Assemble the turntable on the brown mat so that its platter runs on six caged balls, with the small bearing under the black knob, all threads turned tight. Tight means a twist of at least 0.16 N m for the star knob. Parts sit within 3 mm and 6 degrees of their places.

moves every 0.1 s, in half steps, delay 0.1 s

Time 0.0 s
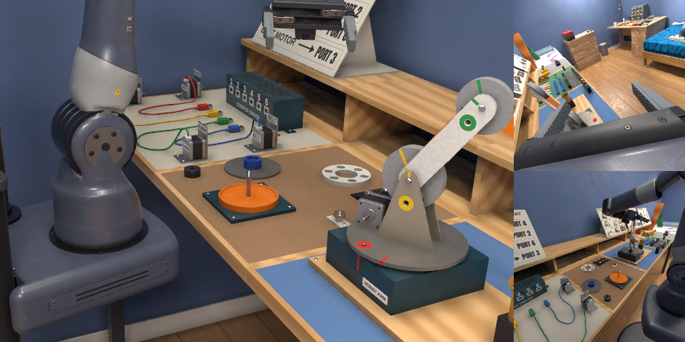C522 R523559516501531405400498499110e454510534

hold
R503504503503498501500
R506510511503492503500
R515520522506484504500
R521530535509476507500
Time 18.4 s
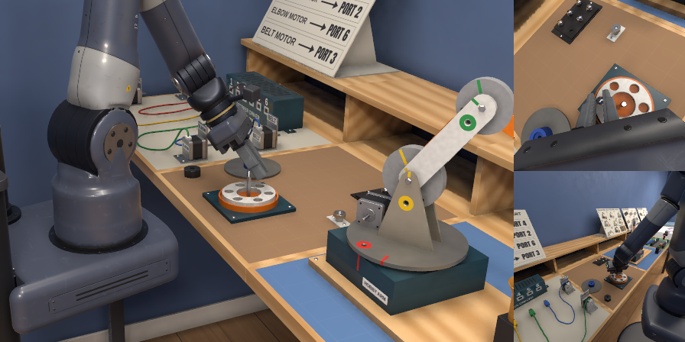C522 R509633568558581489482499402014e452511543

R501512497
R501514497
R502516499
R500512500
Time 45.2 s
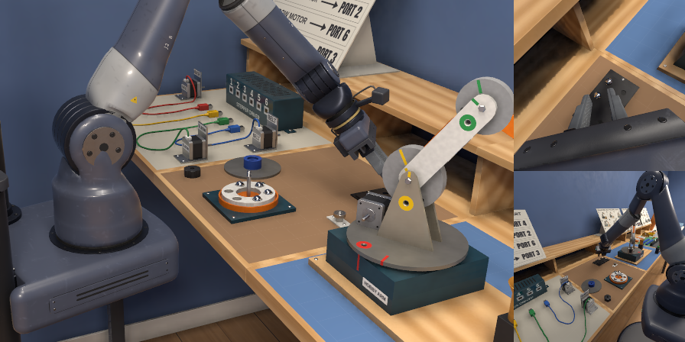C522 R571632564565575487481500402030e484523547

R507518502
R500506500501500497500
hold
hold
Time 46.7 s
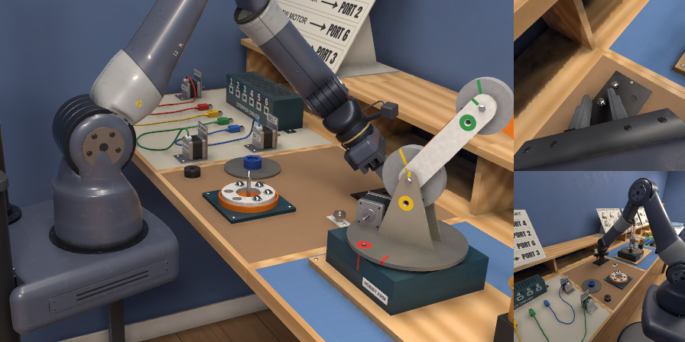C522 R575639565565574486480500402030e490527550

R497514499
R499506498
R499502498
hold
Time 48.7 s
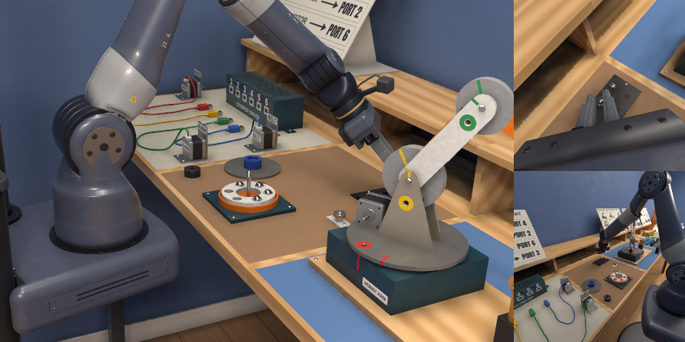C522 R569624564564576488482500402014e478519545

R394486494500496506500
R389498494500496506500
R388502492500494506500
R385502493502494506500
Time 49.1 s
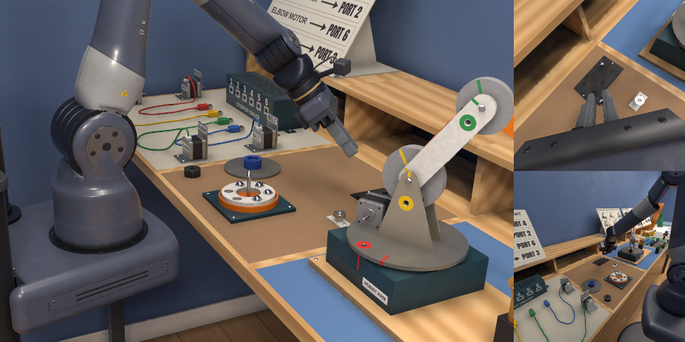C522 R547619564562578491486499401014e461512539

R387504494502494506500
R385504493500494506500
R389504494500494506500
R387508494500494506500
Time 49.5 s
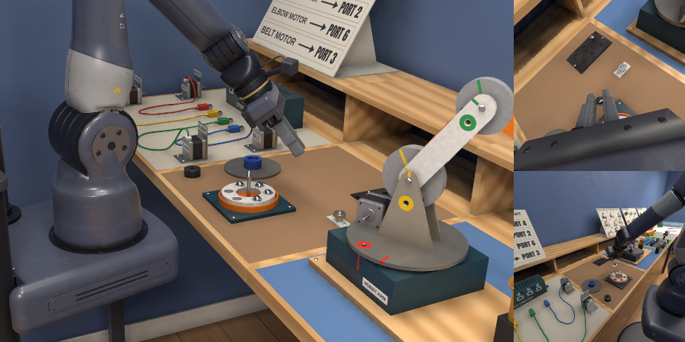C522 R522619563560580494491500400014e445509530

R391518493500496506500
R409542495500496506500
R430562496
R463560499499498504500
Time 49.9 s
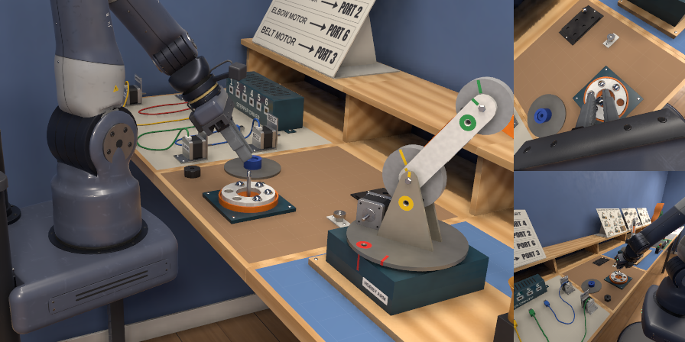C522 R499624562557582497495500400014e437508521

R485548499
R496526499
hold
hold
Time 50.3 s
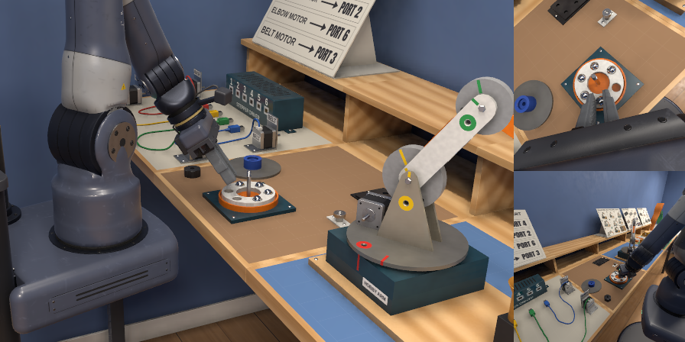C522 R494633562556583497496499400014e443509532

hold
hold
R502500499
R504500501
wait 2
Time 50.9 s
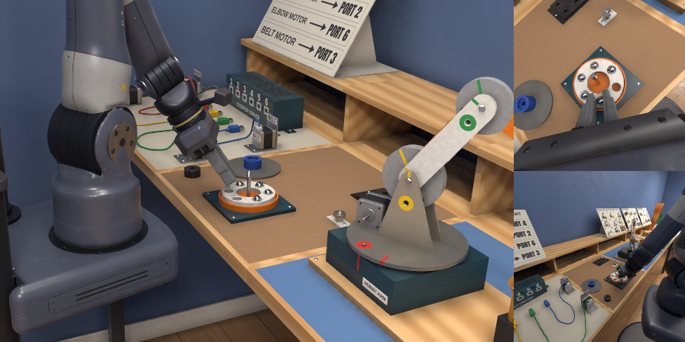C522 R494633562556583497496499400014e443509532

hold
R501506497
R501512497
R501516497
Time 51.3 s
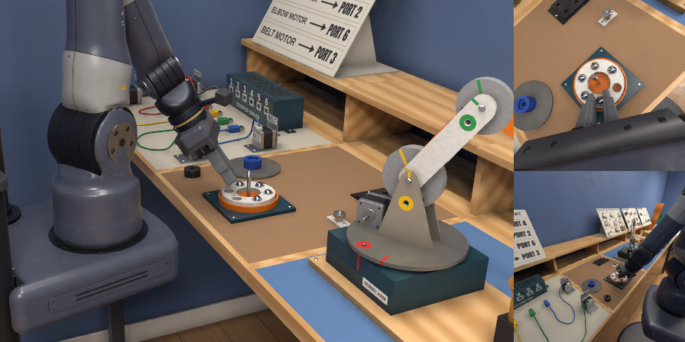C522 R494634562556583497496499400014e444509533

R499516498
R499512498
R500506500502500499510
R500504500502500499503
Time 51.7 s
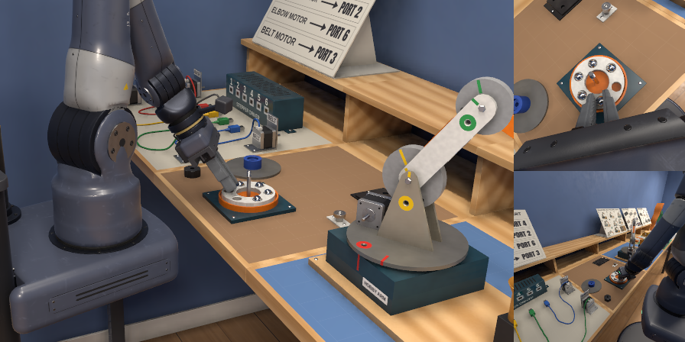C522 R494637561556583497496499400014e447509537

R499502498500500500500
hold
hold
hold
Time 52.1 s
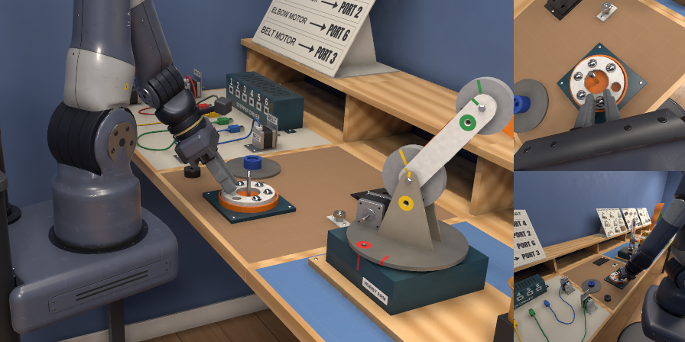C522 R494637562556583497496500400017e447509538

hold
R501486497
R506466498500502500500
R523442498499504498500
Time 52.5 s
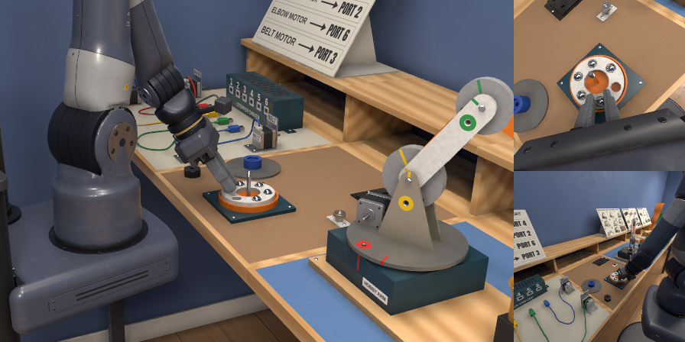C522 R494636561556583497496500400017e446509536

R545430496499506496513
R576446493501506496500
R598472494500506494500
R609488494498506494500
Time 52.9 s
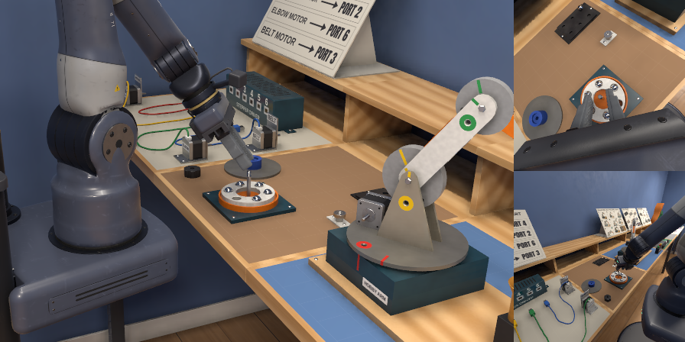C522 R504624561558582495492500400029e439508525

R614496492498506494500
R614500492500506494500
R612500493500506494500
R611500494500506494500
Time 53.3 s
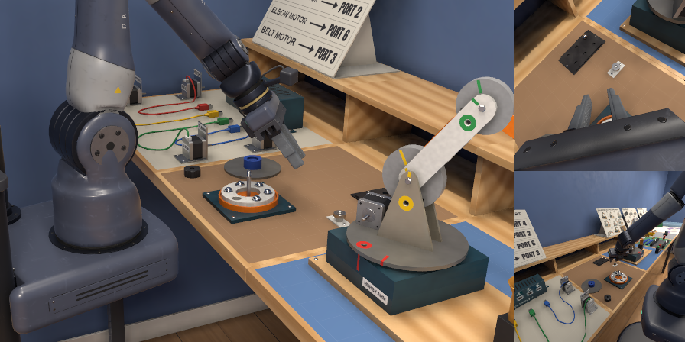C522 R528623559560580492487500401030e451509533

R611500494498506494500
R612500493498506494500
R612502493500506494500
R609506494500504494500
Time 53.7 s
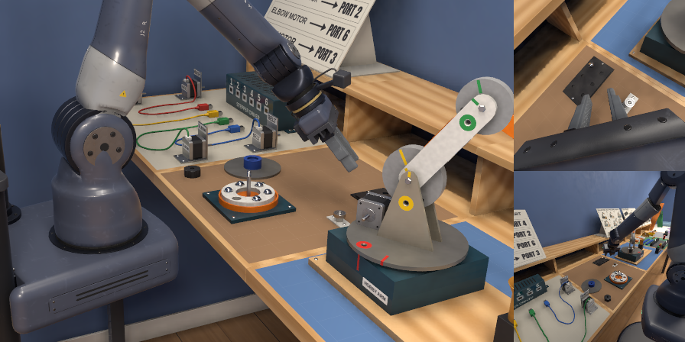C522 R552623557562577489483499402030e466513539

R607516495500504494500
R590540497498504494500
R567560497499504496500
R536558500
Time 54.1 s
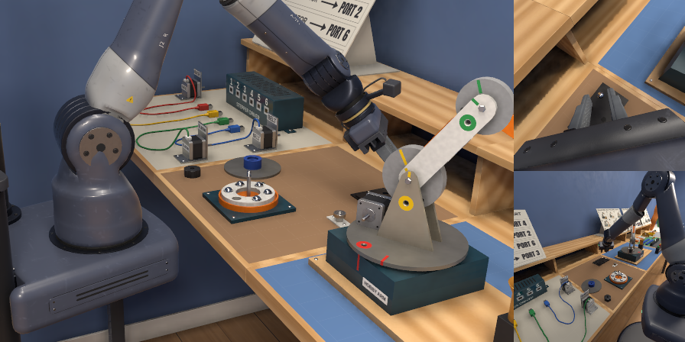C522 R574627555564575486479499402030e483521543

R511542502
R501522502
R498508501
hold
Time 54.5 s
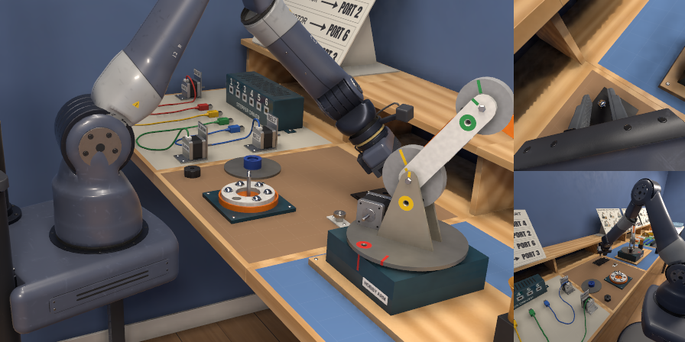C522 R579636555565575485478499402030e491527545

hold
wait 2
R497500499
hold
R497498499
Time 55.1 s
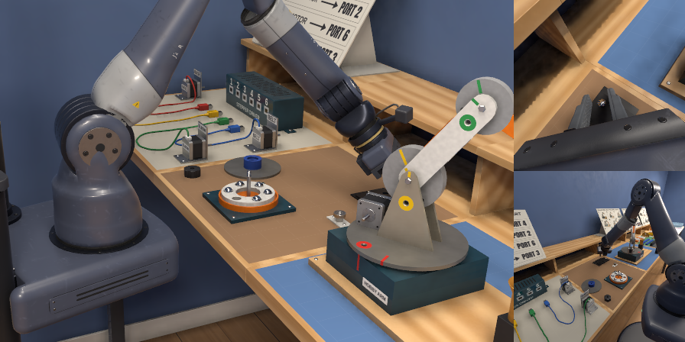C522 R579637555565575485478500402030e491527545

R497498499
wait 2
R498506501
R498512501
R498518501
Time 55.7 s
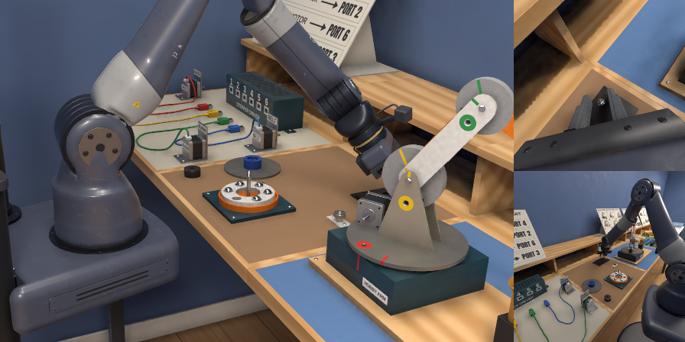C522 R579637555565575485478500402030e492527545

R500520500
R500516500
hold
hold
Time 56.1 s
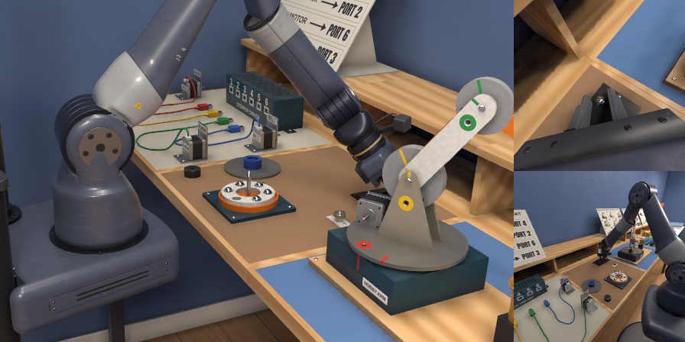C522 R579641556565575485478499402030e494529547

R499500498
R499500498500500500478
hold
hold
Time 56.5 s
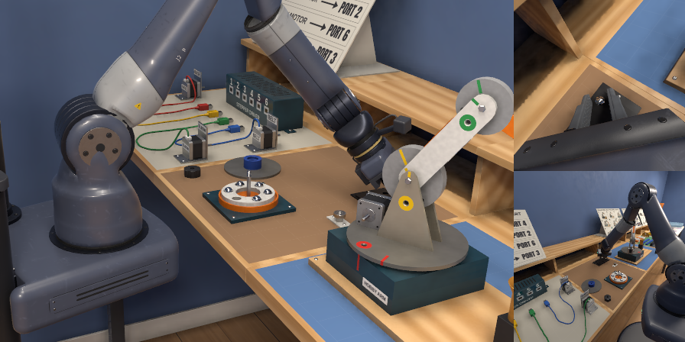C522 R579642556565575485478499402024e494529547

hold
hold
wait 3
R498484501
R496462499
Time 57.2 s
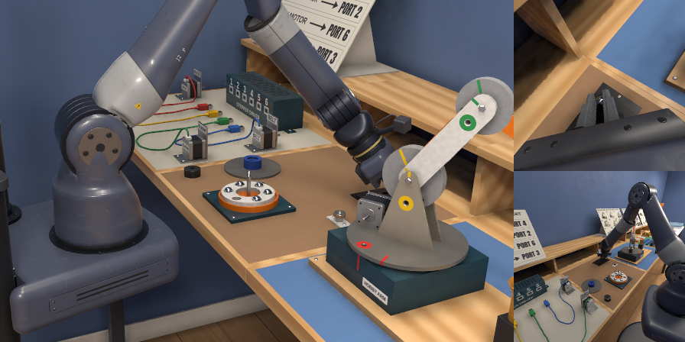C522 R579641556565575485478500402014e494529547

R489432500501500502500
R476414498501500504500
R448414498502498506500
R422434497500498506500
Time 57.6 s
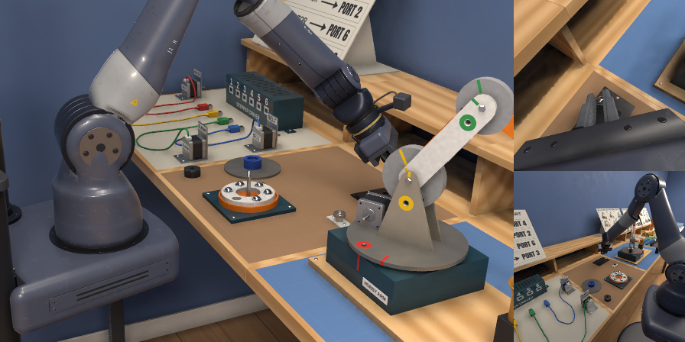C522 R576629556564575486478500402014e485522543

R402460495500500506500
R392486495500500506500
R385498495503498508500
R383502496503498508500
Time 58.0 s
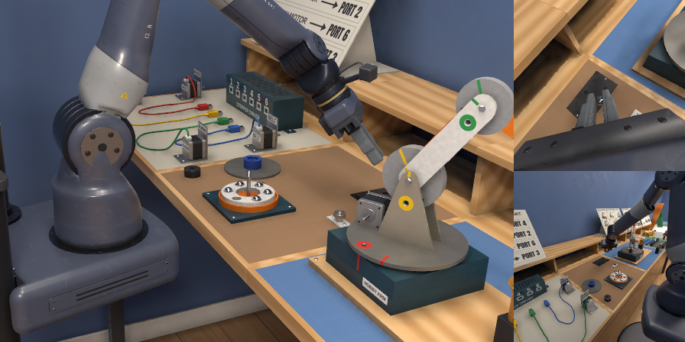C522 R557619555561578487479499402014e467513538

R387502494500500506500
R385502495500500506500
R387502494501498508500
R385504495501498508500
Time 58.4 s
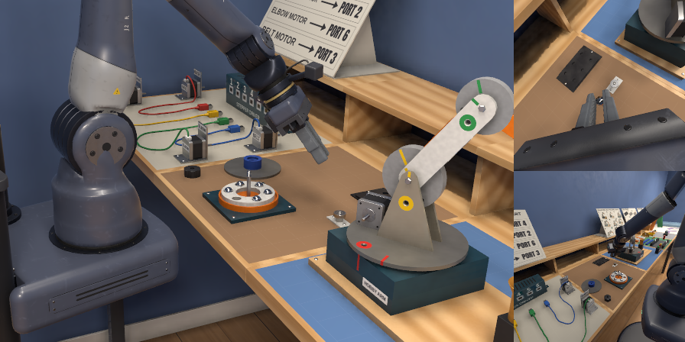C522 R532619555558581488480500402014e450509532

R388508496503500508500
R394518494503500508500
R409542495500500506500
R431562498500500506500
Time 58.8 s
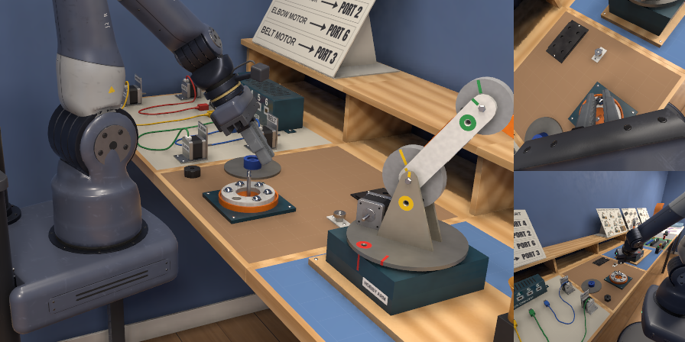C522 R507621554554584490481500402014e435509522

R461560499
R485546499
R498524501
hold
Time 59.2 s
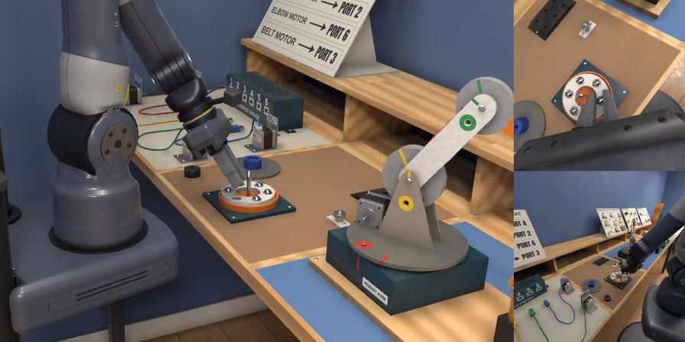C522 R498632554552585490481499402014e442508528

R499500498
hold
hold
R502506499
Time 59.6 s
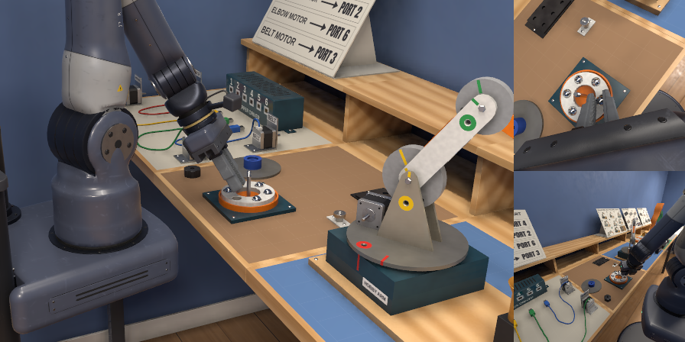C522 R498633554552585490481500402014e443508530

R501512497
R501516497
R501518497
R500514500
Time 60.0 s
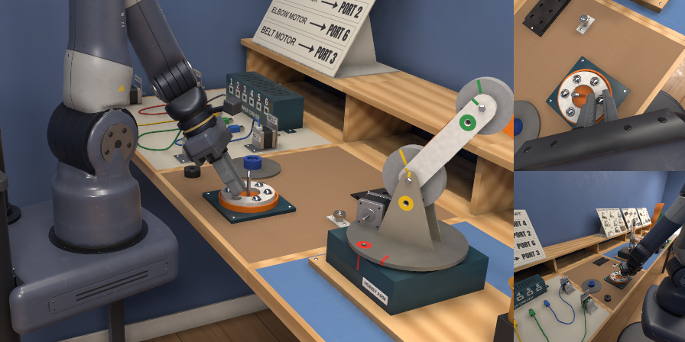C522 R498636553552585490481499402014e445509533

R500506500500500500510
R500502500500500500503
hold
hold
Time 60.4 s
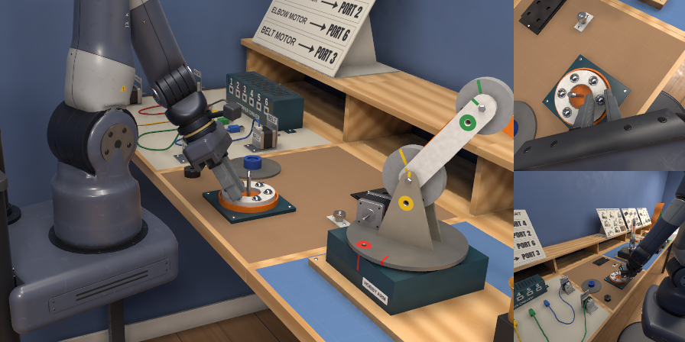C522 R498637553552585490481499402021e447509535

hold
hold
hold
R499488498500498500500
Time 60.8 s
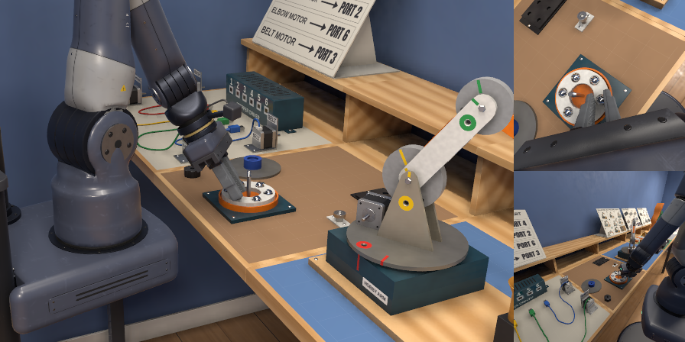C522 R498637554552585490481499402017e448509535

R502470499
R502442499500498500500
R503420501500496500500
R504408505500492500500
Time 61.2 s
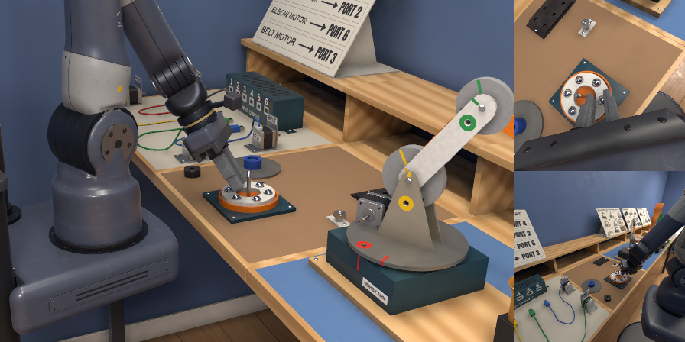C522 R498631554552585490483499402017e440508526

R509404512499486498540
R517432524499476496540
R526472531499470496540
R525532527499476496540
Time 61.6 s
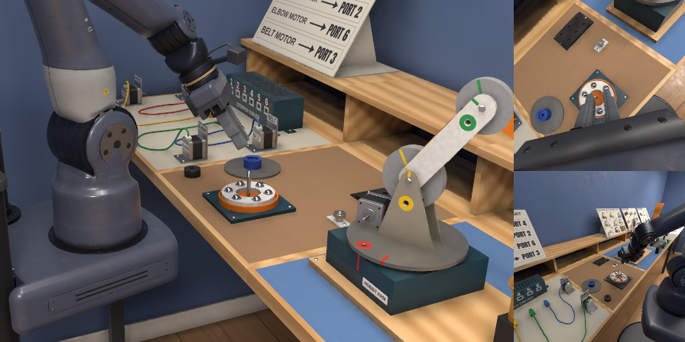C522 R500613556554584496494500400017e425511509

R520578518501484496540
R510590511501490497540
R501582504500494500540
R496562501501498502540
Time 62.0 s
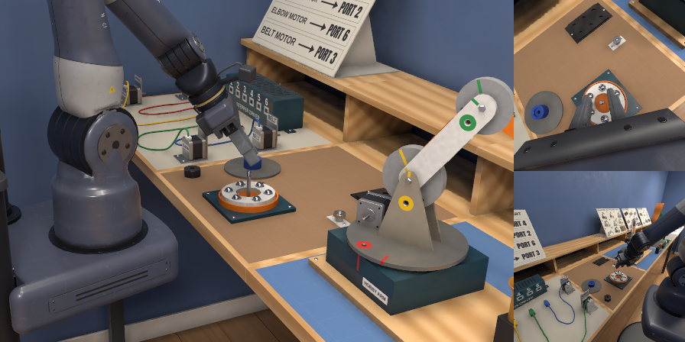C522 R504625561556583503507499400033e436508522

R496542501501500502540
R498520501500500500540
R499506498500500500540
R501500497502500499540
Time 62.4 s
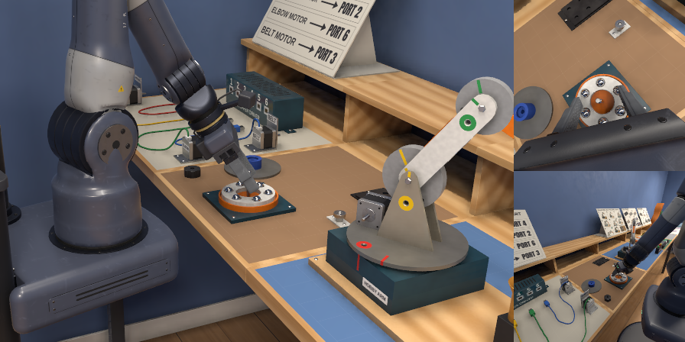C522 R504634561556583504508499400069e447509533

R499500498500500500532
hold
hold
R502500499
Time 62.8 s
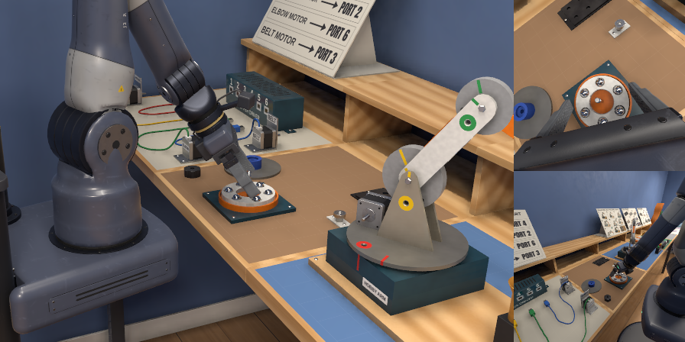C522 R503634561556583504508499400105e447509533

hold
R502502499
R500508500
R500514500
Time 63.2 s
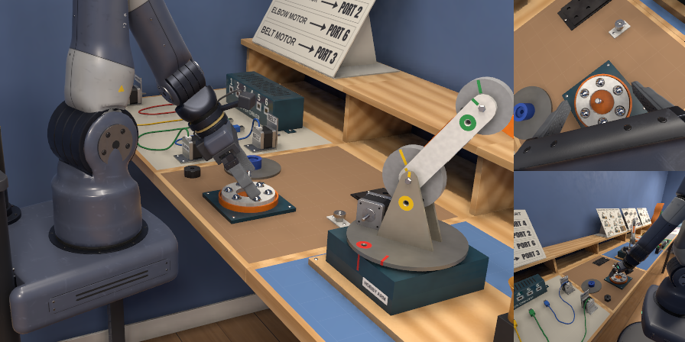C522 R504635561556583504508499400110e447509534

R500518500
R502516499
R500510500
R500506500
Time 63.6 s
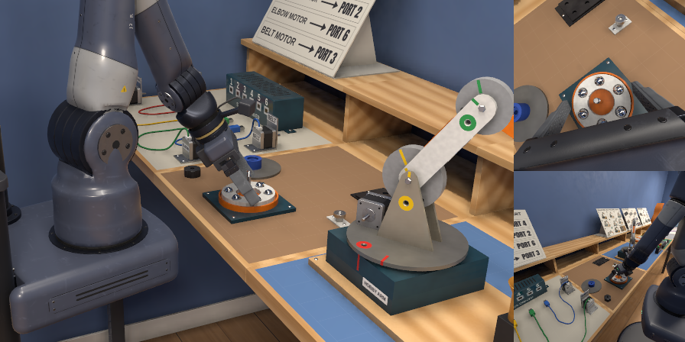C522 R504638561556583504508499400110e451510538

hold
hold
hold
R499500498500500500480
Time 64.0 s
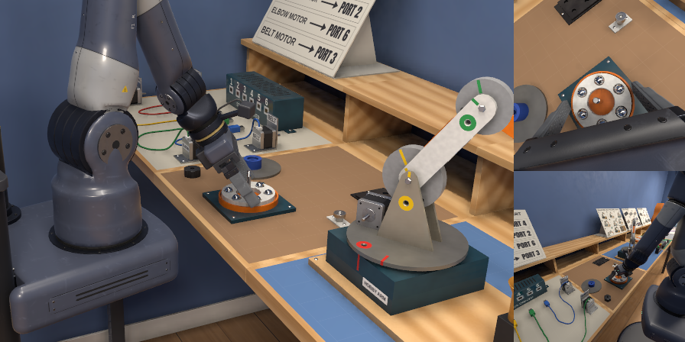C522 R504639561556583504508499400110e452510539

R499498498
hold
hold
hold
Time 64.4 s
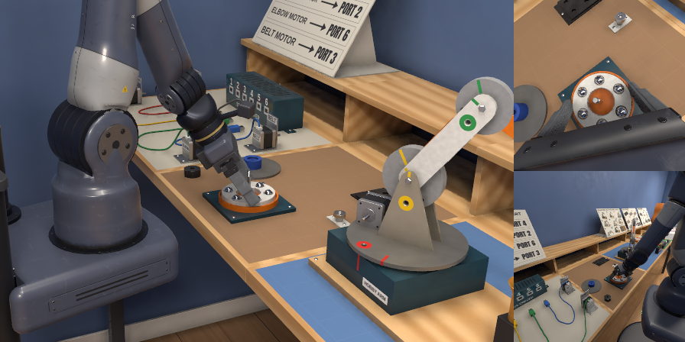C522 R504639561556583504508499400099e452510539

hold
hold
R500500500500498500500
R500500500500496500500
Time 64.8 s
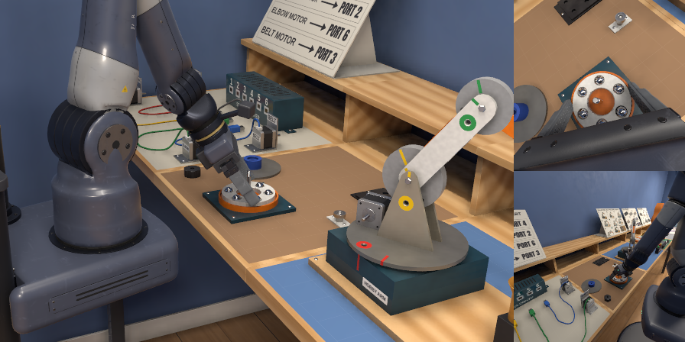C522 R504639561556583504508499400098e452510539

R502500499500494500500
R502500499500494500500
R500500500500494500500
R499500498502494499500
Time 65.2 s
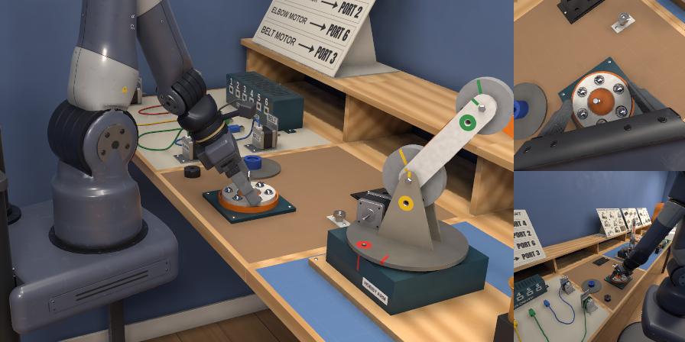C522 R504639561555583506512499401098e452510538

hold
R500500500500498500500
hold
R500500500500500500510
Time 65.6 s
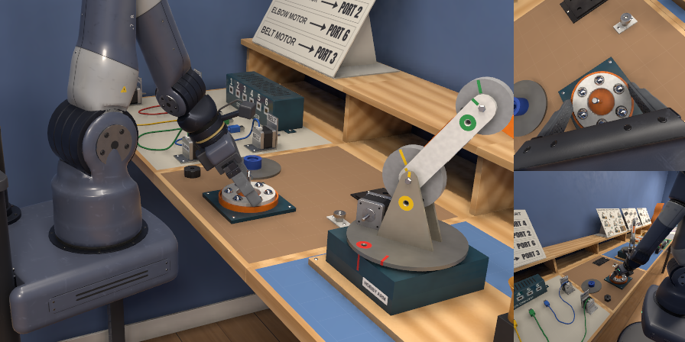C522 R504639561555583508515499401098e452510538

hold
hold
hold
hold
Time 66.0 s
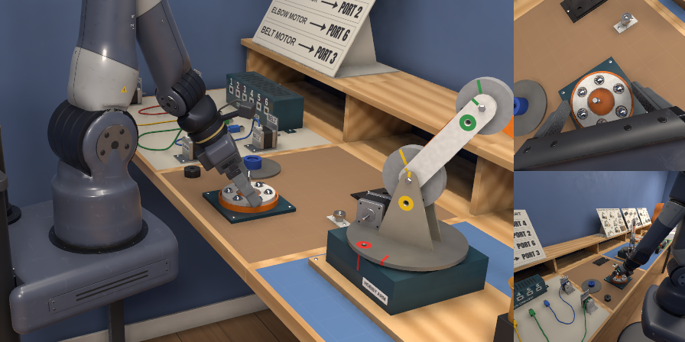C522 R504639561555583508515499401108e452510538

hold
hold
R502498499
hold
R502500499
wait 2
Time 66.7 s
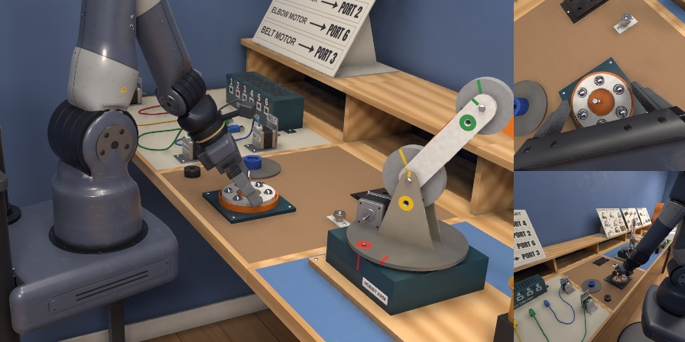C522 R504639561555583508515499401108e452510538

hold
R500484500500498500500
R500470500500496500500
R501458504502494499500
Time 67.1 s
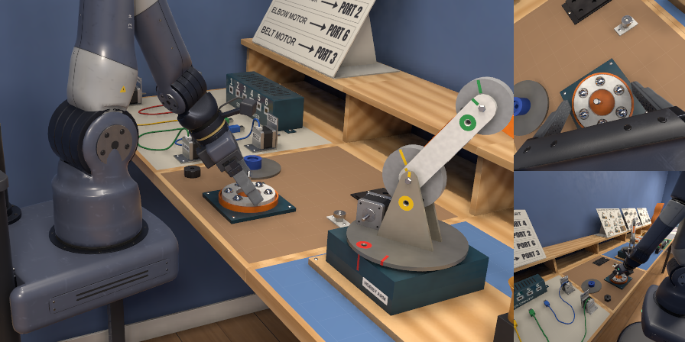C522 R504636561555583508516499401108e450510536

R501454515502492499500
R502452540500484500500
R501458568500478500460
R502474593500474500460
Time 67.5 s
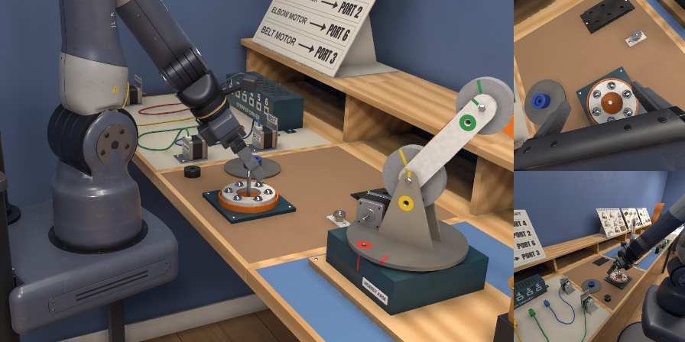C522 R504627568555583514525500403108e440508526

R502490610501470497460
R504502616501468497460
R503510614502468499464
R503528601502472499500
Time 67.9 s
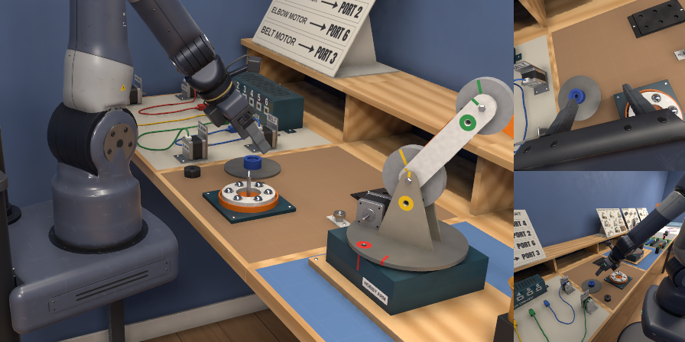C522 R505625591552582525545499411076e445509533

R502542587502476499500
R500546551502486499500
R499538522502494499500
R499520503
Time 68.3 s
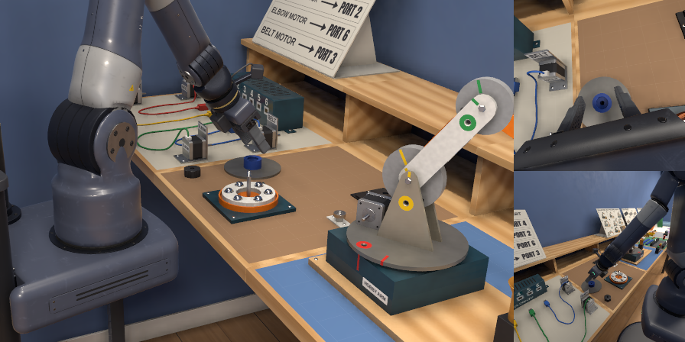C522 R506633607548581533557499418054e454513549

R499506498
hold
hold
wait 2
R501510496
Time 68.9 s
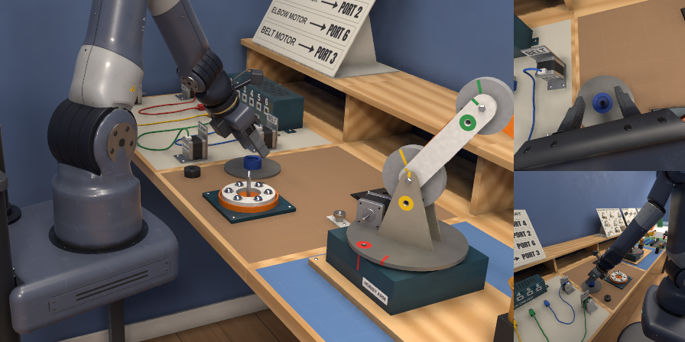C522 R506635607548581533558500418054e456514552

R501520496
R499528498
R499530498
R499520498
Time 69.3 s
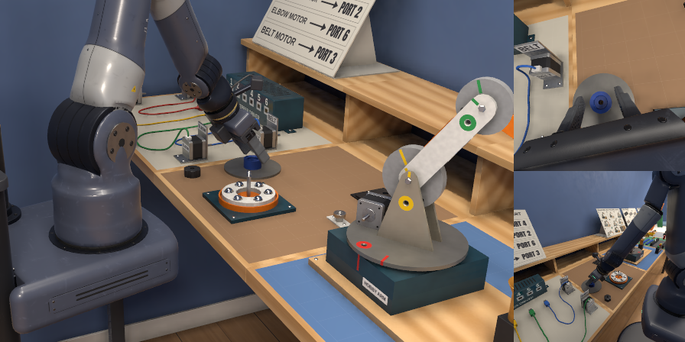C522 R506639606548581533558500418054e458515555

R499508498
hold
hold
R502500499
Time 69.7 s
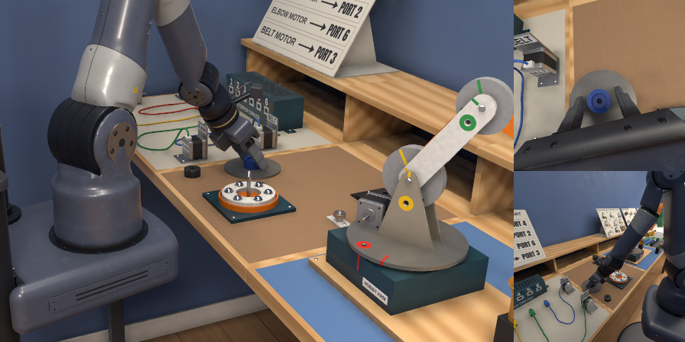C522 R505642606548581533558500418054e460517558

R502500499500500500474
hold
hold
hold
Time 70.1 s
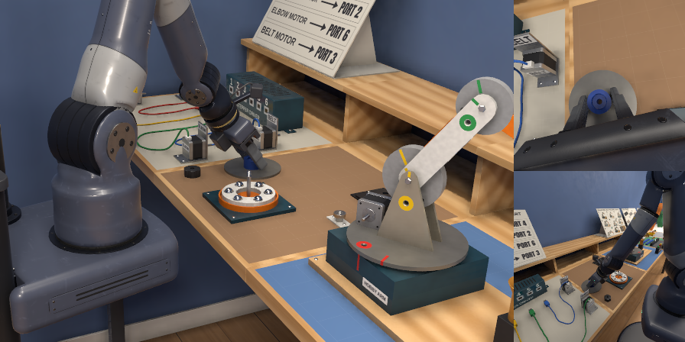C522 R506642606548581533558500418037e460517558

hold
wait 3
R499484498
R500466494
R500450470500508500500
